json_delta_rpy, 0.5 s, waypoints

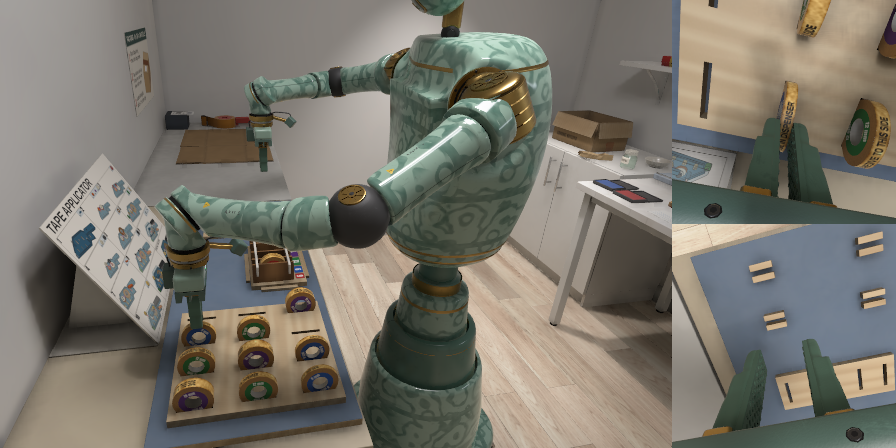R 430 -364 176, -1 -1 -100, -4 100 -1, 30. L 568 245 85, 0 1 -100, -5 100 1, 8. Base. Camera 448 948 602, -17 -89 -43, -99 17 4

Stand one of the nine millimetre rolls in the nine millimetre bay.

{"right": {"position": {"x": -0.1, "y": 0.0, "z": 0.0}}, "left": {"position": {"x": -1.3, "y": -1.9, "z": 45.9}, "rotation": {"roll": 0.0, "pitch": -0.1, "yaw": 0.0}, "grip": 0.07}, "base": {"forward": 0.1, "left": 0.0, "turn_left": 0.0}}
